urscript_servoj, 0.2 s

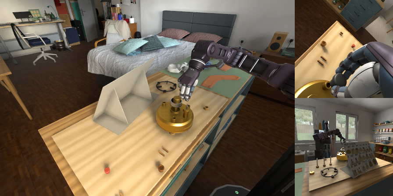R joints 117 98 -98 119 101 -72 -8, 375 -349 227, 0 0 -100, 86 50 0, 17, tips 12 23 104, 20 52 105, 5 53 105, -9 36 47, -18 35 43. Torso joints 680. Base. Camera 669 88 573, -21 -79 -58, -96 27 -1
servoj([2.0473, 1.7051, -1.7140, 2.0711, 1.7638, -1.2501, -0.1394])
rq_move(201)
set_thumb([0.012, 0.023, 0.104])
set_index([0.020, 0.052, 0.105])
set_middle([0.005, 0.053, 0.105])
set_ring([-0.009, 0.036, 0.047])
set_little([-0.018, 0.035, 0.043])
set_torso([0.680])
set_base([0.000, 0.000, 0.0000])

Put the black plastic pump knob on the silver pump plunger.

servoj([2.0465, 1.7018, -1.7148, 2.0703, 1.7628, -1.2493, -0.1371])
rq_move(247)
set_thumb([0.013, 0.033, 0.101])
set_index([0.019, 0.045, 0.102])
set_middle([0.005, 0.050, 0.104])
set_ring([-0.009, 0.035, 0.047])
set_base([-0.017, -0.009, 0.0079])
